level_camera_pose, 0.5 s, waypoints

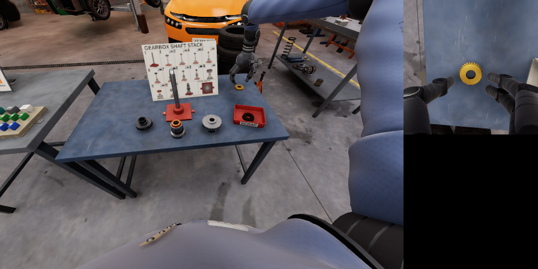R 259 469 850, 0 100 0, -99 0 -17, 66, tips 0 -45 172, 15 43 174, -15 43 174. Base. Camera 525, 0 77 63, 100 0 0
R565617463500600500401500483066t500500500i500500500m500500500 B500500500

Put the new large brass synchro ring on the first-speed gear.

R565626462i500500499m500500499
